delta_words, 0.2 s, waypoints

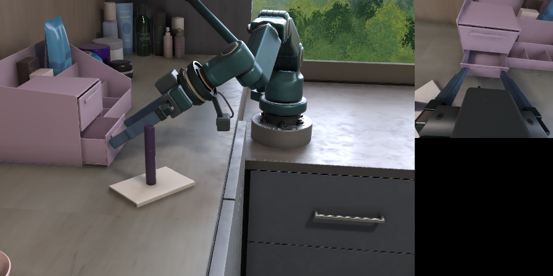R -139 323 841, -81 58 10, 12 -1 99, 80. Camera 369, 0 37 93, 100 -1 0

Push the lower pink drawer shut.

R left 33 away 4 tipaway 0
